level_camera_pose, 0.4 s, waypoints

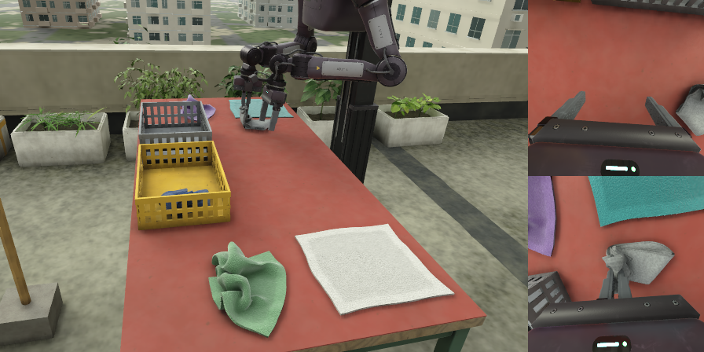R -51 510 1570, -7 100 -1, 99 7 13, 6. L 36 490 1345, -17 98 -11, -27 6 96, 110. Base. Camera 1391, 2 47 88, 100 -5 0
R487627642493600499599507513006 L509622586483598489473506596110 B500500500

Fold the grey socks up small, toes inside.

R491627643487599498598513513004
